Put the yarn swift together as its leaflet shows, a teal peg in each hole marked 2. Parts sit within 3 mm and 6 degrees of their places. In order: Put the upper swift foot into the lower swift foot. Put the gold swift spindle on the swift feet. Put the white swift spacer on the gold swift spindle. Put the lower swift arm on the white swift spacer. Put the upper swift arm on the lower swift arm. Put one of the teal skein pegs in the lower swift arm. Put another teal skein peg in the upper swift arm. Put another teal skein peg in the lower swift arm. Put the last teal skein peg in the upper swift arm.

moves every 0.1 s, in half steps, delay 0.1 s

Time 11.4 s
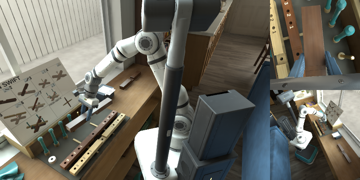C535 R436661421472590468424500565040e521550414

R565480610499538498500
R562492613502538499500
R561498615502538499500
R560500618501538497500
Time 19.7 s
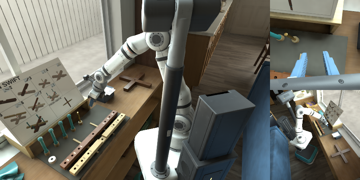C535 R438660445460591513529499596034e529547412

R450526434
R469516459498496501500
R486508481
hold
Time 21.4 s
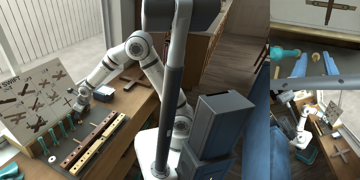C535 R418673435459591510525500597034e509556411

hold
R500500500500500500466
hold
hold
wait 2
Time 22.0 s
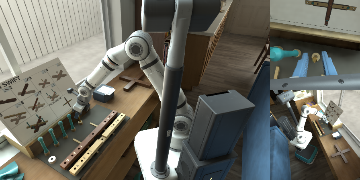C535 R418673435459591510525500597024e508556411

hold
hold
hold
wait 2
R500476500
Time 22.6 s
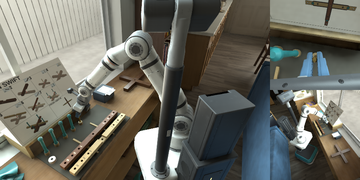C535 R418673435459591510525500597009e508556411

R503452501
R513432515500504500500
R523424535500508500500
R537420558500512500500
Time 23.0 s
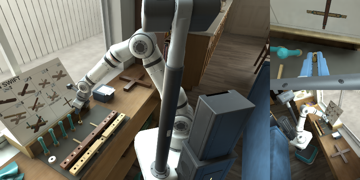C535 R419664436460591511526500596009e514553411

R548424575500516500500
R558434585500520500500
R561444590502522499500
R565460595502522499500
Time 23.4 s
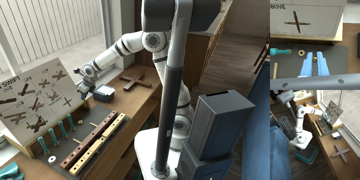C535 R429648451461591515537501593009e527548412

R566474599502522499500
R567488603499522498500
R569496602500524500500
R570502604502524499500
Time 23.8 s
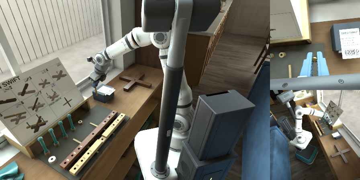C535 R443642472464591521551501586009e534546415

R569502602502524499500
R569500602502524499500
R572500603500524500500
R572500603499524498500
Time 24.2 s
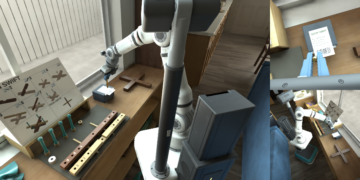C535 R458642493468591527566501575009e537546420

R569502602501524497500
R569502602502524499500
R569502602502524499500
R569506602502524499500
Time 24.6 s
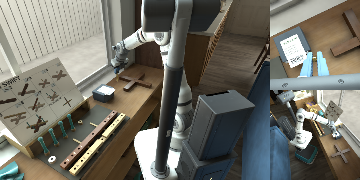C535 R474642515473591532578501563009e538548428

R569514600500522500500
R568528598500522500500
R564544593502522499500
R560560586502520499500
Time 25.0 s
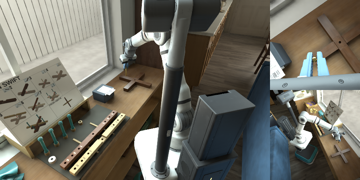C535 R489645537479591536587501549009e539553440

R556568579502518499500
R547566569500516500500
R536554554500514500500
R522532531502508499500
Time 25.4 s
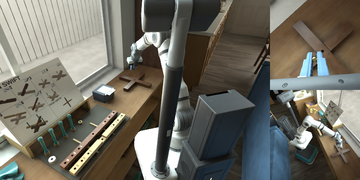C535 R501659554484591538593501537009e539561454

R510514512
hold
hold
hold
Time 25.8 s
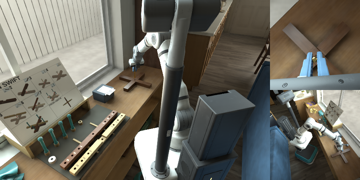C535 R504663558486591539594500534009e539564458

R500498500
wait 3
R500510500
R501522497
R501524497
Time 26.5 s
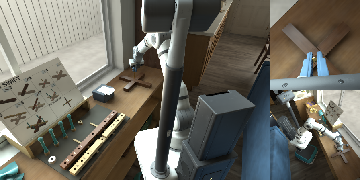C535 R504665558486591539594500534009e539564459

R500520500
R500522500
R500528500
R499528498
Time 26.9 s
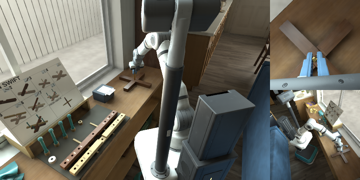C535 R504670558486591539594500534009e538566460

R500524500
R500516500
hold
hold
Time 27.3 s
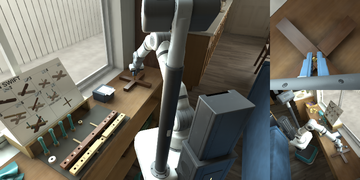C535 R504674558486591540594500534009e537568462

R500504500498500501523
hold
hold
hold
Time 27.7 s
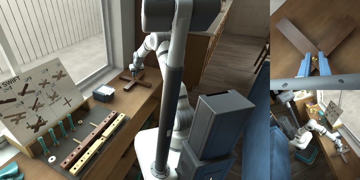C535 R504674558485591539594501534019e537568463

hold
hold
hold
hold
R503476491
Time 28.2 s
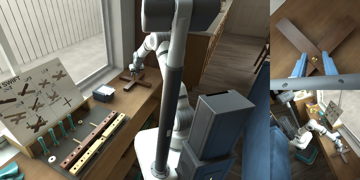C535 R504674558485591539594501534032e537568463

R506452477
R497440444502494499500
R486446414499486498500
R475456393499480498500
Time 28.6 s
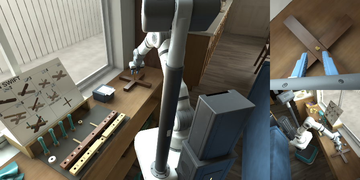C535 R503665550484591539593500537032e539562456

R468468384500478500503
R463478380500476500500
R458486379498474501507
R454492380498474501500
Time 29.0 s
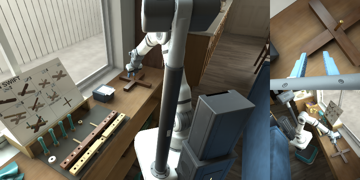C535 R496658525479591536586500551039e541551438

R453496381498474501504
R450500379500474500500
R450500379500474500503
R449500382498474501500
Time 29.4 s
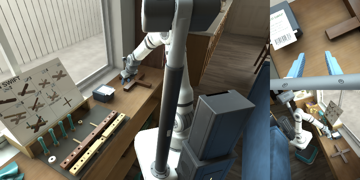C535 R486658500472591532574499567046e543546423

R449500382498476501503
R447500382498474501500
R444500381498474501500
R442500382498474501500
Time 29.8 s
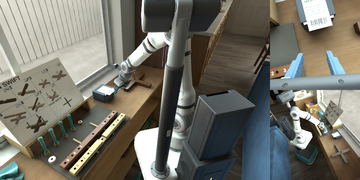C535 R475657475467591526561499579049e546543412

R440500382498474501504
R439500383498474501500
R439502383498474501500
R437500384498474501500
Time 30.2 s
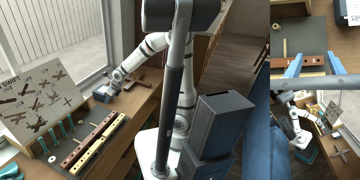C535 R463658450463591520545499589053e546542406

R435500384499474503500
R432500387499472503500
R432500387498472501500
R430500388498474501500
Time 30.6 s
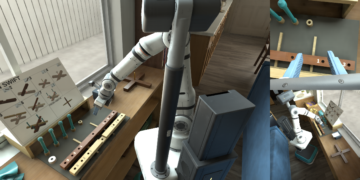C535 R449657426459590512527499596053e542543403

R432502387498474501500
R430506388498474501500
R426512391498474501500
R422522397498476501500
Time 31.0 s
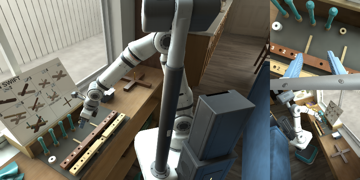C535 R434658403458590504509500600053e533545399

R418532404498478501500
R416544411501478502500
R416552417501478502500
R426550431498482501500
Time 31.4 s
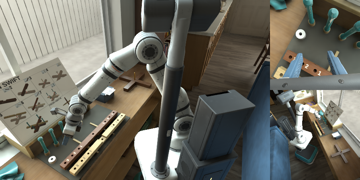C535 R417666383457590498492499600053e516551393

R439540446498486501500
R463524468
R483512484
R494504495
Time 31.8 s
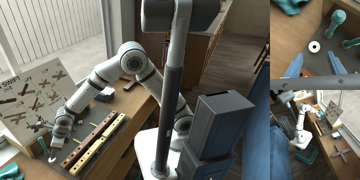C535 R407673373458591494484500599053e503560389

hold
hold
R500498500500498500500
hold
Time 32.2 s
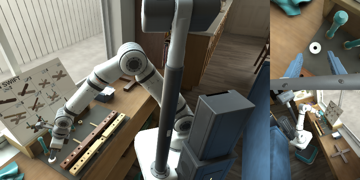C535 R406673373458590493484500599053e502560388

hold
hold
R491516499
R480534498
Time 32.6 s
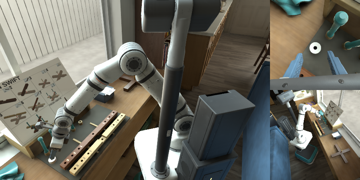C535 R406673373458590493484500599053e502560388

R474552498
R476556497
R482550497
R489538497
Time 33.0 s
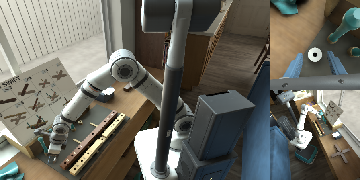C535 R401684372458590493484500599053e494566387

R496520499
hold
R500500500
hold
R500500500500500500460
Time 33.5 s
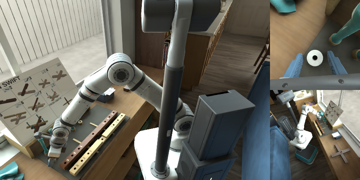C535 R400688372458590493484500599053e491570387

R502500499500500500460
R500498500500500500460
R500498500500500500460
R500500500500500500466
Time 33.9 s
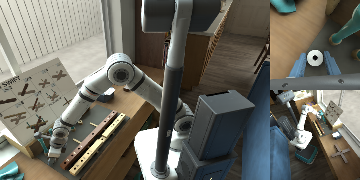C535 R400688372458590493484500599033e491570387

hold
R500500500
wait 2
R500476500
R503450503500502500500
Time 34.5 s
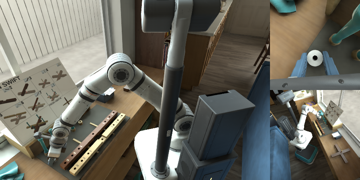C535 R400688372458590493484500599033e491570387

R515424516500504500500
R529414533500508500500
R545406549500512500500
R554408561500516500500
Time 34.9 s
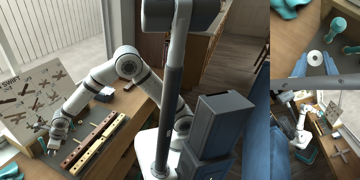C535 R403674376457590494487500599033e500562389

R559414570500518500500
R564424577499518498500
R567442588501520497500
R570460598502522499500
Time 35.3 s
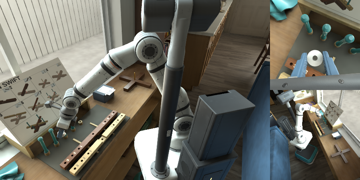C535 R416655390457590499499501600033e518550395

R571480606502524499500
R572492610500526500500
R570500610499526498500
R570500610501526497500
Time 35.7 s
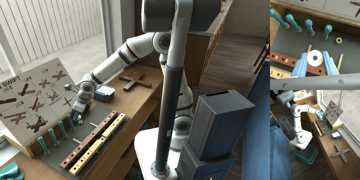C535 R431650411457590507516500599033e533545400

R570500610502524499500
R570502610502524499500
R568502613502526499500
R567500613502526499500
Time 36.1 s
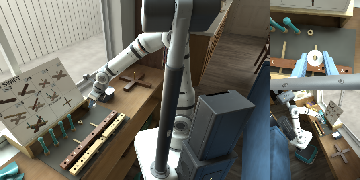C535 R446649435459590514533500594033e542543404

R567500613500526500500
R565500614500526500500
R563502616501524497500
R561502617501524497500
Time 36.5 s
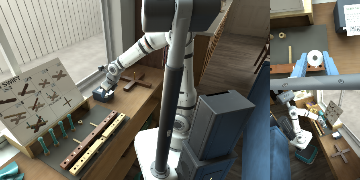C535 R460649458462590521550501586033e547542406

R560502618502526499500
R560500620502526499500
R558500620501526497500
R556500621501526497500
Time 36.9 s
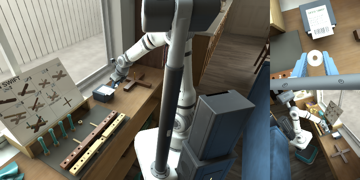C535 R473650483467590527565501576033e546543412

R554502621502524499500
R556502621502524499500
R554502621502526499500
R552504620502526499500
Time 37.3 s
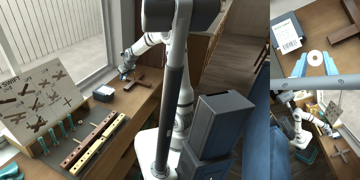C535 R485650508473590533577500563033e544546423

R552510620500524500500
R548516621500524500500
R544524622502524499500
R539530618502524499500
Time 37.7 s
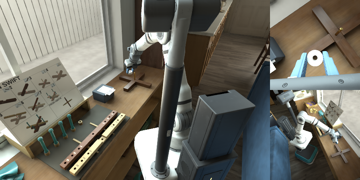C535 R496651533479591537587501549033e542551438

R532532603502520499500
R524528585502516499500
R514518552502510499500
R507508523
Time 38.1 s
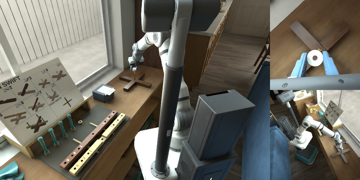C535 R503657555485591540594500535033e540560454

R502502506
hold
hold
hold
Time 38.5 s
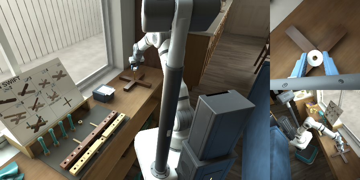C535 R504659558486590540594500534033e539562456

hold
R498512501
R498526501
R500530500
R500524500
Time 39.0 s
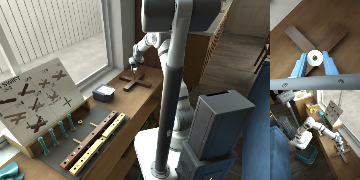C535 R504661558486590540594500534033e539563457

R500518500
R500516500
R499510498
hold
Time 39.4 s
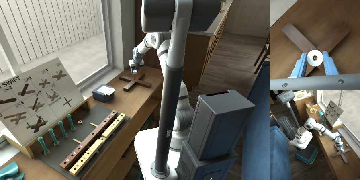C535 R504666558486590540594500534033e538565459

hold
hold
R502524499
R502548499
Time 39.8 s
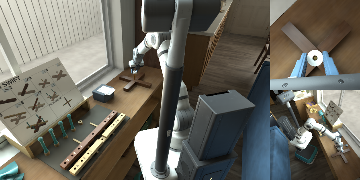C535 R503666558486590541594500534033e538565459

R500564500
R500562500
R502552499
R502534499
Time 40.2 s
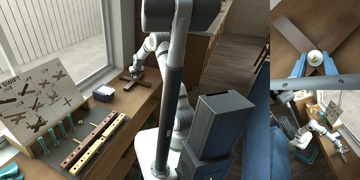C535 R504680558486590540594500534033e537569464

R499516498
hold
hold
R500504500498500501521
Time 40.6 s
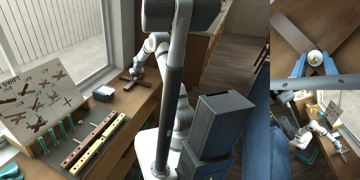C535 R504682558486590541594500534033e536571465

hold
hold
hold
hold
